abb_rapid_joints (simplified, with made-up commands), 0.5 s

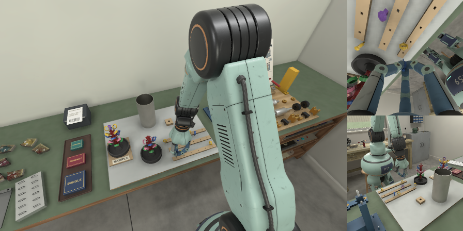R joints 18 27 123 21 34 157, 347 -77 72, -9 20 -98, -96 23 14, 0, tips 0 -7 146, 6 4 146, -6 4 146. Torso joints 285. Base. Camera 37 164 736, 56 -40 -73, -58 -82 0
MoveAbsJ [17.9,27.1,122.7,20.9,33.7,157.5], v10, fine, tool0;
g_MoveTo 0.0;
Set_thumb [0.0,-7.5,146.2];
Set_index [5.9,3.8,146.0];
Set_middle [-5.6,3.9,146.4];
Set_torso [284.6];
Set_base [0.0,0.0,0.0];

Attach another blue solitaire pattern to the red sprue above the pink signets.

MoveAbsJ [19.0,27.4,118.9,21.4,39.7,148.0], v40, fine, tool0;
Set_thumb [0.0,0.9,142.0];
Set_index [-4.3,-2.0,139.4];
Set_middle [5.8,-2.9,139.2];
